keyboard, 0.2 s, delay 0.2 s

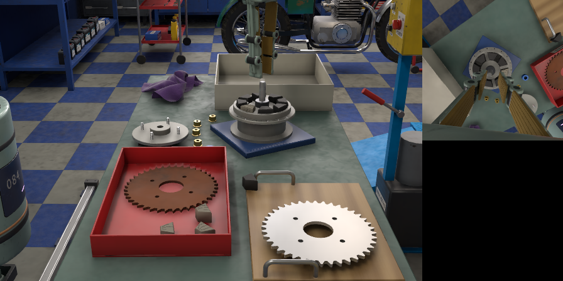R 119 369 1273, 1 100 0, -67 1 -75, 33. Camera 561, 0 41 91, 100 1 0

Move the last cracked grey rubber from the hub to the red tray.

> a1 s1
